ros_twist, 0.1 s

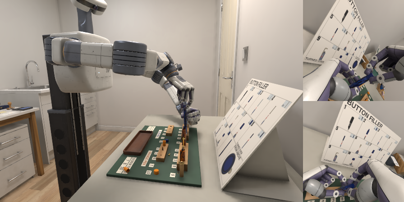R 543 -47 951, 0 1 -100, 87 -49 -1, 5, tips 15 34 124, 24 54 125, 7 54 126, -10 43 56, -22 42 51. L 546 -41 898, -39 -92 0, -92 39 1, 9, tips 15 -35 124, 24 -58 125, 6 -59 125, -10 -43 56, -22 -42 51. Base. Camera 570 -825 1121, -22 96 -18, 97 22 -3

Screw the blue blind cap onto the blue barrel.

right_twist: {linear: {x: 0.000, y: 0.000, z: 0.000}, angular: {x: 0.00, y: 0.00, z: 0.00}}
right_gripper: {position: 0.009}
right_thumb: {thumb_x: 0.000, thumb_y: -0.022, thumb_z: -0.001}
right_index: {index_x: 0.001, index_y: 0.024, index_z: 0.003}
right_middle: {middle_x: -0.003, middle_y: 0.021, middle_z: 0.001}
right_ring: {ring_x: 0.000, ring_y: 0.000, ring_z: 0.000}
right_little: {little_x: 0.000, little_y: 0.000, little_z: 0.000}
left_twist: {linear: {x: 0.000, y: 0.000, z: 0.000}, angular: {x: 0.00, y: 0.00, z: 0.00}}
left_gripper: {position: 0.000}
left_thumb: {thumb_x: 0.000, thumb_y: 0.000, thumb_z: 0.000}
left_index: {index_x: 0.000, index_y: 0.000, index_z: 0.000}
left_middle: {middle_x: 0.000, middle_y: 0.000, middle_z: 0.000}
left_ring: {ring_x: 0.000, ring_y: 0.000, ring_z: 0.000}
left_little: {little_x: 0.000, little_y: 0.000, little_z: 0.000}
cmd_vel: {linear: {x: 0.000, y: 0.000}, angular: {z: 0.00}}
